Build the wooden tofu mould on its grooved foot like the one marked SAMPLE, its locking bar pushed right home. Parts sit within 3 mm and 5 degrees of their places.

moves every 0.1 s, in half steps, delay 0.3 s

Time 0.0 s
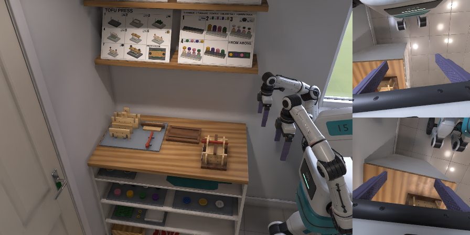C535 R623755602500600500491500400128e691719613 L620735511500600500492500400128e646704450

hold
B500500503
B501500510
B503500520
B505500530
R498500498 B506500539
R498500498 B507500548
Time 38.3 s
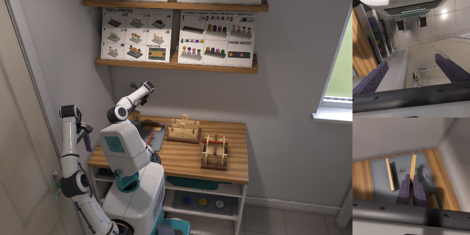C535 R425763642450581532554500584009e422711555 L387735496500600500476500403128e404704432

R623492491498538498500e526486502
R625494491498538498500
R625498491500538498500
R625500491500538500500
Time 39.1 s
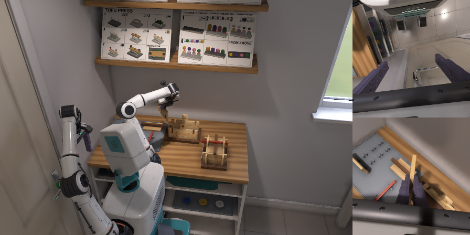C535 R481758638478581555593501537009e435705557 L388735496500600500476500403128e404704432

R627506487500540498500
R621516487500540500500e535512546
R603540490500538500500e523524559
R580560495500534498500e509526551
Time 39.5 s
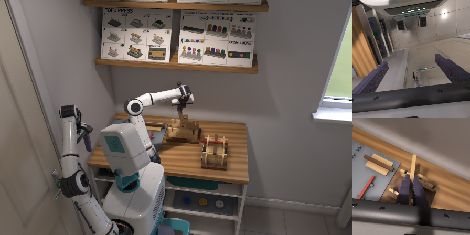C535 R509758635495581559600500509009e444704563 L388735496500600500476500403128e404704432

R546560497500524496500
R516548497500514498500
R502526498
hold
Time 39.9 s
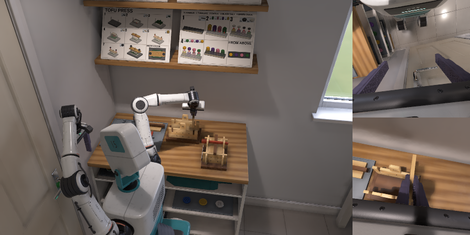C535 R526769633509581558599500485009e448709573 L388735496500600500476500403128e404704432

hold
hold
hold
hold
R498506500
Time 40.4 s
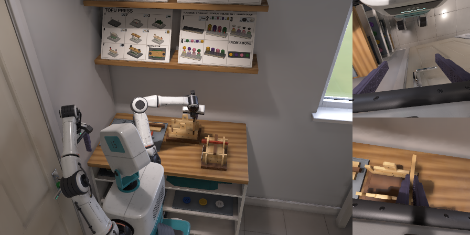C535 R527772633511581558598500482009e447710574 L387735496500600500476500403128e404704432

R498512500
R500522500
R500530500
R500536500
R500536500
R498532498e499510514
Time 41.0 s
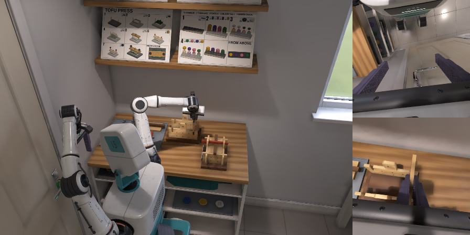C535 R527775633511581558598500482009e448710574 L387735496500600500476500403128e404704432

R500526498e497514520
R500528500e497518524
R500530500e499514520
R500530500
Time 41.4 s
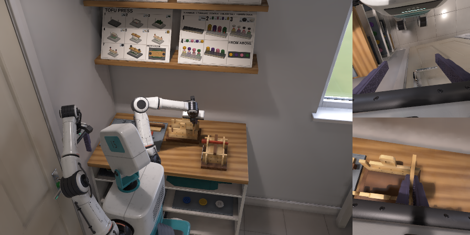C535 R527782633510581558598500482009e448711576 L388735496500600500476500403128e404704432

R500528500
R500524500
R500516500
R500508500
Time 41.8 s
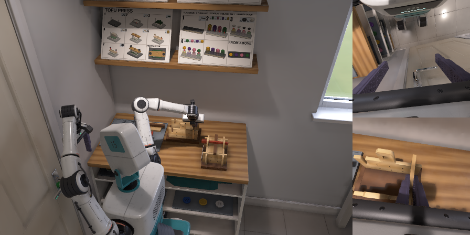C535 R527789633511581558598500482009e449714581 L387735496500600500476500403128e404704432

hold
hold
R500500500500500500527
hold
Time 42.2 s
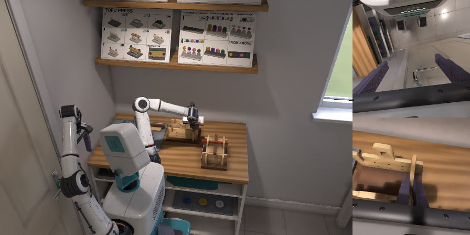C535 R527792633511581558598500482009e449714581 L387735496500600500476500403128e404704432

hold
hold
hold
hold
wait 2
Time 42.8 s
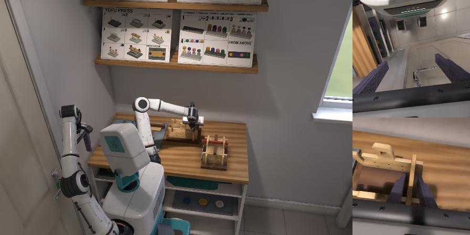C535 R527792633511581558598500482036e449714581 L387735496500600500476500403128e404704432

R500472500
R494444500500498500500
R464430500500484500500
R426434502500470500500
R396450500500460500500
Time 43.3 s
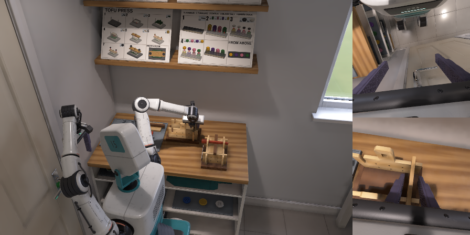C535 R526787633510581558598500483036e448713580 L388735496500600500476500403128e404704432

R376470501500454500500
R366484500500454500500
R364490498500454502500
R364492498500452502500
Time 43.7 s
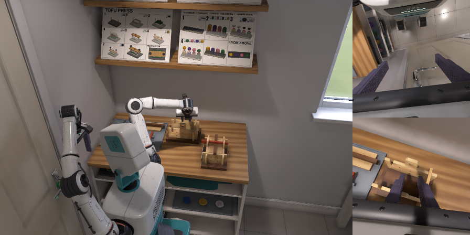C535 R505776633494581559599499510036e438710570 L387735496500600500476500403128e404704432

R364496498498452502500
R364498496498452502500
R364500496500452502500
R366502494500454502500
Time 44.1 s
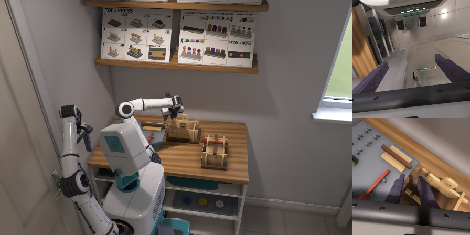C535 R476774633475581553590499543036e428710560 L388735496500600500476500403128e404704432

R366502494500454502500
R366504494500454502500
R368506496500452502500
R368512494500452502500
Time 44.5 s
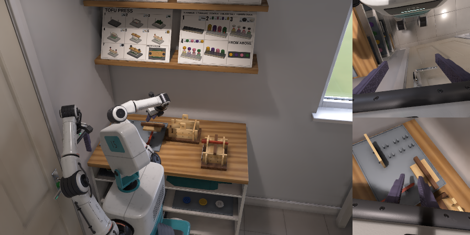C535 R447774632458581541570500572036e420711553 L387735496500600500476500403128e404704432

R370516494502454502500
R376526495502456502500
R390536496500458502500
R426542496500468502500
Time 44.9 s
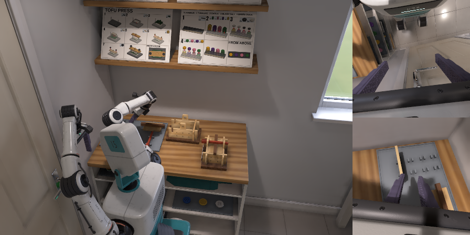C535 R422776631448581526545500590036e416713551 L388735496500600500476500403128e404704432

R462540498500480502500
R488524499
R498508502
hold
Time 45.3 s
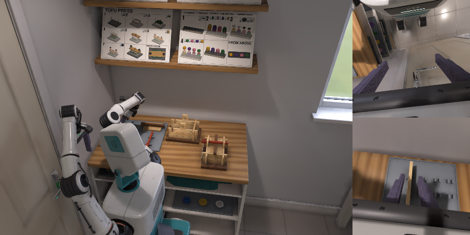C535 R401785629443581510517500598036e412718554 L387735496500600500476500403128e404704432

hold
R502522502
R502542502
R500548500
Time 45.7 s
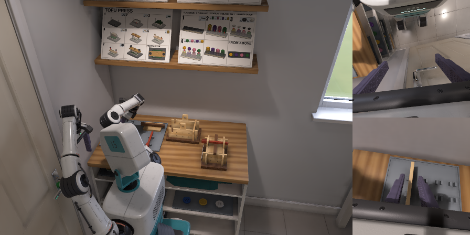C535 R401786629442581510517500599036e411719554 L387735496500600500476500403128e404704432

R500540500
R502524500
hold
R500500500500498500500
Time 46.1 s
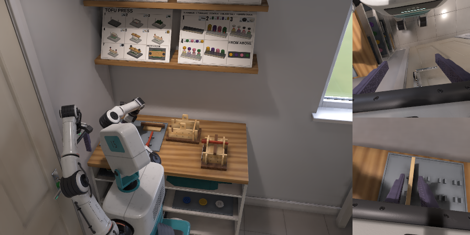C535 R401795630442581510517500599036e410721557 L387735496500600500476500403128e404704432

R500500500500498500464
hold
hold
hold
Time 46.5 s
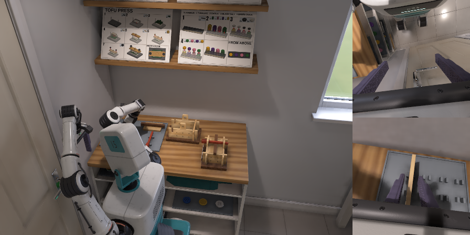C535 R401796630442581509516500599036e410721557 L387735496500600500476500403128e404704432

hold
hold
hold
hold
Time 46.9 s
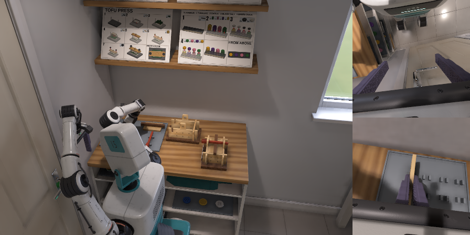C535 R401796630442581509516500599009e410721558 L387735496500600500476500403128e404704432

R500478500
R502454500502504500500
R514430505502520500500
R532418508500538500500
R565420512500552500500
R597434516500558500500
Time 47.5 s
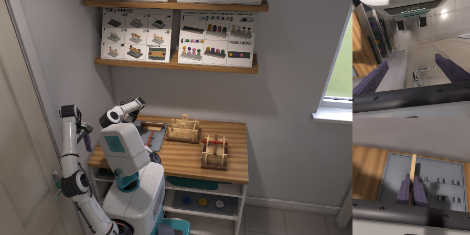C535 R402790630442581511519500598009e411719553 L387735496500600500476500403128e404704432

R617452517500560500500
R625470517500560500500
R629484518500560500500
R633494516498560498500
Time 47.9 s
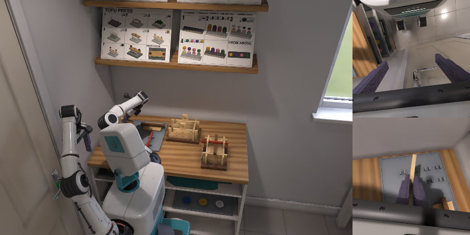C535 R418774632451581533555500583009e412716546 L387735496500600500476500403128e404704432

R635500516498560498500
R637502514500560498500e508504533
R637502514500562498500
R636500512500562498500
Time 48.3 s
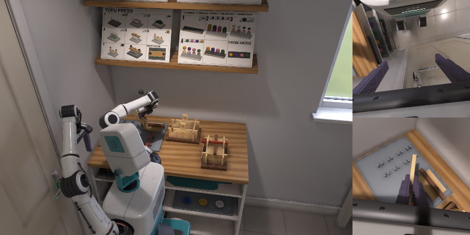C535 R443770635467581549583500555009e412716548 L387735496500600500476500403128e404704432

R632502512498558498500
R624504509500554498500
R590510505500540498500
R550514503500522498500
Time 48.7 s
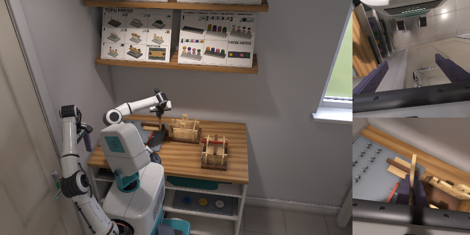C535 R472770638492581558599501513009e415717557 L387735496500600500476500403128e404704432

R520510501500510498500
hold
hold
hold
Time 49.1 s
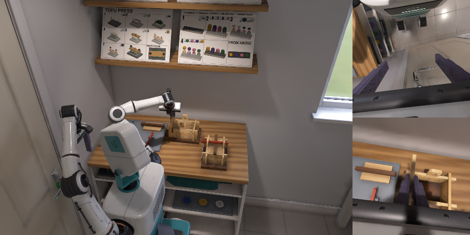C535 R491772639510581558599500484009e418719566 L388735496500600500476500403128e404704432

hold
R500504500
R500512500
R500524500
R500532500
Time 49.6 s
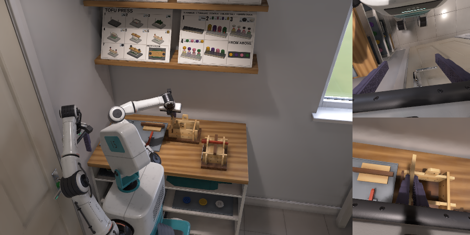C535 R492772639511581558598500482009e417720567 L387735496500600500476500403128e404704432

R500534500
R500534500
R500532498
R500528498
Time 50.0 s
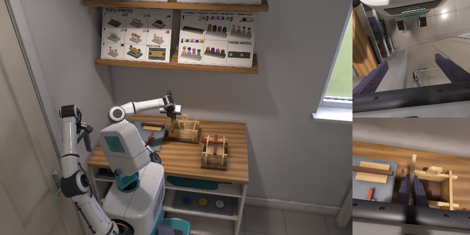C535 R492777639511581558598500482009e417721567 L387735496500600500476500403128e404704432

R500528500
R500530500
R500530500
R500528500
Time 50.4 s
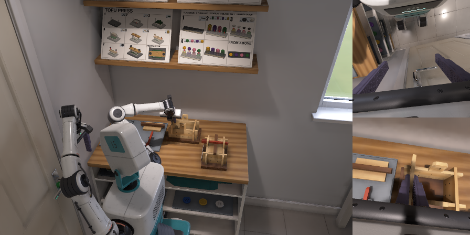C535 R492784639511581558598500482009e417722569 L387735496500600500476500403128e404704432

R500522500
R500516500
R500508500
hold
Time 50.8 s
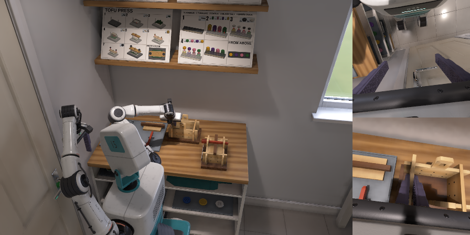C535 R492790639511581558598500482009e417723570 L387735496500600500476500403128e404704432

hold
R500500500500500500527
hold
hold
hold
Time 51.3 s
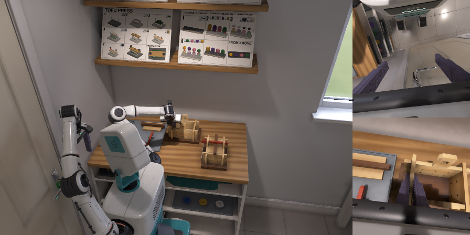C535 R492793639511581558598500482009e417723571 L387735496500600500476500403128e404704432

hold
hold
R500476500
R498452500500502500500
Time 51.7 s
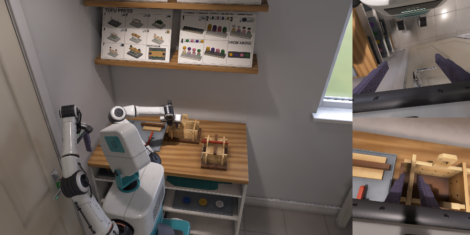C535 R492793639511581558598500482036e417723571 L387735496500600500476500403128e404704432

R486448507500518500500
R471462516498536500500
R458480526496548502500
R454492527496556502506
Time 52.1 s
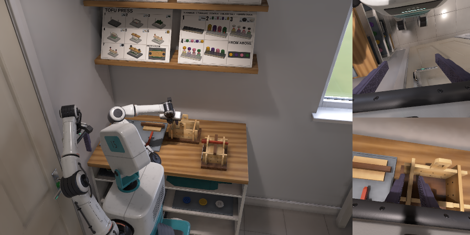C535 R491785639514581557597500477036e414724569 L388735496500600500476500403128e404704432

R450498527498560502500
R446500527498560504500
R446502527498560504500
R448504525498560504500
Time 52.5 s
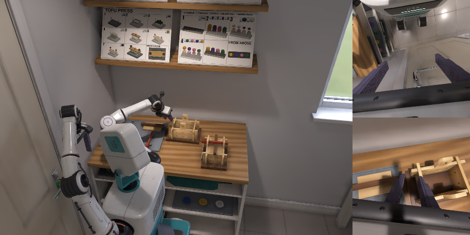C535 R481782645534583545580499441036e401742569 L387735496500600500476500403128e404704432

R446508525500560506500
R444510525500560506500
R447518523500560506500
R449526521500558504500
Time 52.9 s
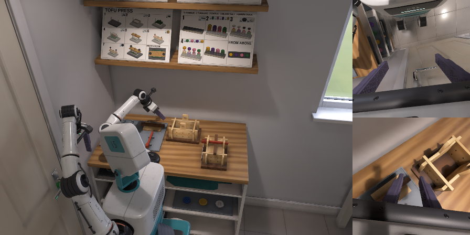C535 R471782650547584527551499414042e399753574 L387735496500600500476500403128e404704432

R457538516500556504500
R467546510502552506500
R482542505502538506500
R492532502502524504500
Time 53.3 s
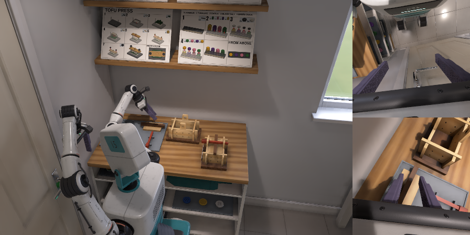C535 R460787655552585504509499400042e405759584 L387735496500600500476500403128e404704432

hold
R500504500
R500500500
hold
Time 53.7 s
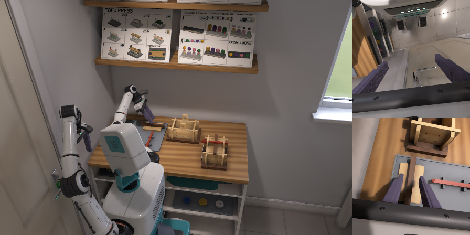C535 R456795655550586491483500401042e412762591 L387735496500600500476500403128e404704432

R500504502
R500520502
R500538502
R498542500
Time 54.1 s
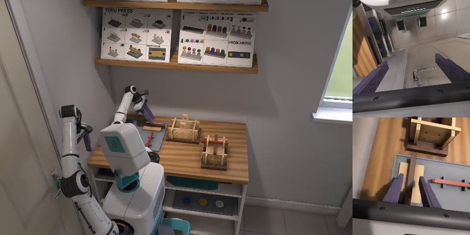C535 R456795655550587492484500401042e412761591 L387735496500600500476500403128e404704432

R500536500
R500520500
hold
hold
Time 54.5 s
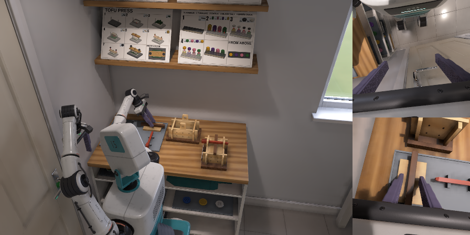C535 R456803656550586492484500401042e410766590 L387735496500600500476500403128e404704432

R498502500500500502460
R500502500500500500460
R500502500500500500460
hold
R500502500500500500460
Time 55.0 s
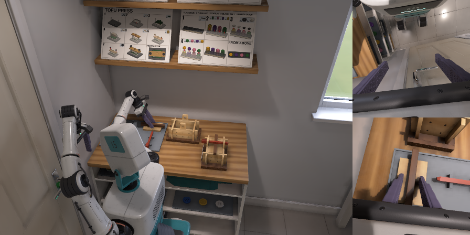C535 R456804656549587492484500401042e410767590 L388735496500600500476500403128e404704432

hold
hold
hold
hold
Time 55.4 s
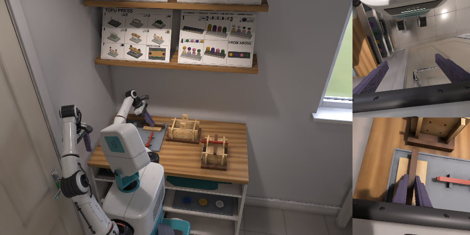C535 R456804656549587492484500401017e410767590 L387735496500600500476500403128e404704432

hold
R502478500
R502448500
R508416496500502500500e520442505
R516398495e528426504
R531392490e532426502
R547398481e530428496
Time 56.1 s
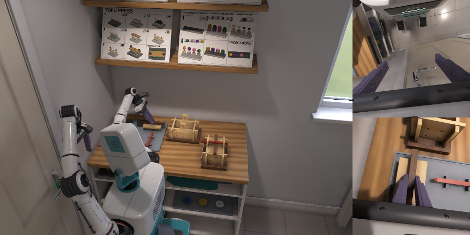C535 R456797656549587492484500401017e411764590 L387735496500600500476500403128e404704432

R568414474e527436492
R584432467e521452491
R596456462
R605476458
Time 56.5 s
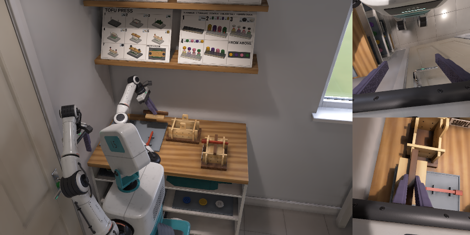C535 R464774652549587492483500401017e417747591 L387735496500600500476500403128e404704432

R609490458500502498500
R609498458
R605500458
R594502461
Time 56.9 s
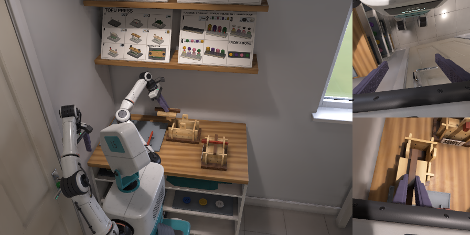C535 R486766644548587492483500401017e421739589 L387735496500600500476500403128e404704432

R566508474
R537512488
R514508497
hold
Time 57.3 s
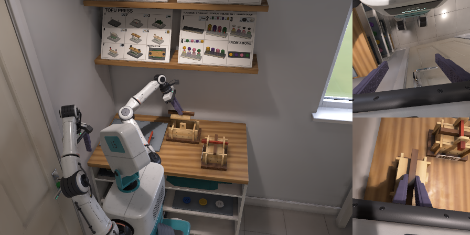C535 R507766635548587491482500402017e426736590 L388735496500600500476500403128e404704432

hold
hold
R500500500
hold
R500506500498500500500
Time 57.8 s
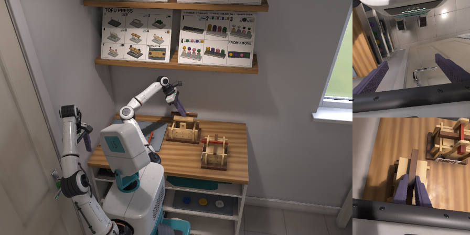C535 R510768634549587491482500402017e427737591 L387735496500600500476500403128e404704432

R498512500
R498518500
R498522500
R500530500
R500536500
R500538500
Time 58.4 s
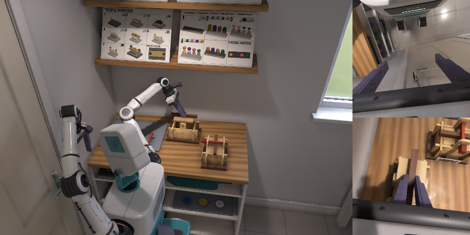C535 R510770634549587490482499402017e426738592 L387735496500600500476500403128e404704432

R500538500e490508499
R500536500
R500532500
R500524500
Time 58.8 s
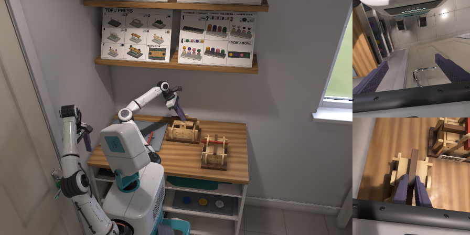C535 R510779634549586490482499402017e423742592 L387735496500600500476500403128e404704432

R498516500
R500508500
R500502500
hold
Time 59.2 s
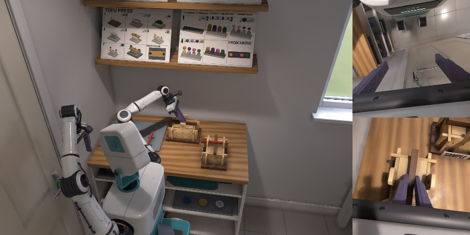C535 R510785634549587490482499402017e422743592 L387735496500600500476500403128e404704432

hold
R500500500500500500525
hold
hold
hold
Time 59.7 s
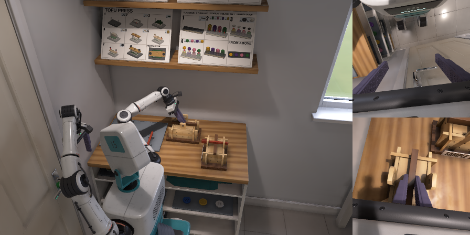C535 R510786634549587491482499402017e422744592 L387735496500600500476500403128e404704432

hold
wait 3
R500472500
R496444498500498502500
R481434491500484506500
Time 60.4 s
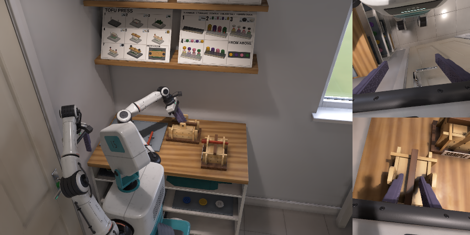C535 R510786634549587491482499402042e422744592 L387735496500600500476500403128e404704432

R461442482501468510500
R434464468501454516500
R412486457499444518504
R403500452495440520500
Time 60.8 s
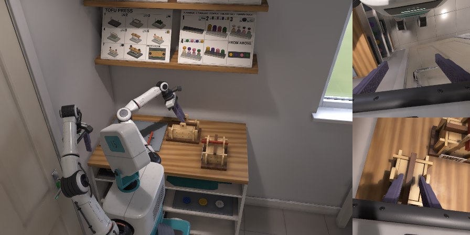C535 R507775633547588495491499400042e422739590 L388735496500600500476500403128e404704432

R401502452493440520500
R403504450491440519500e476460400
R403506446489440517500e486464403
R403514446487440517500
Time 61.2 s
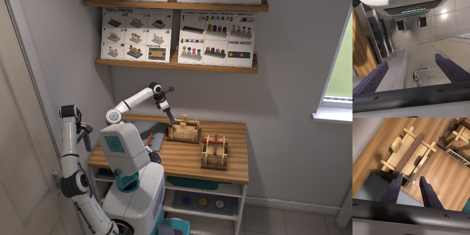C535 R488772624533594511532499405046e412728571 L387735496500600500476500403128e404704432

R405524446485440515500
R411540449483440515500
R423556453481440513500
R442574465481442511500
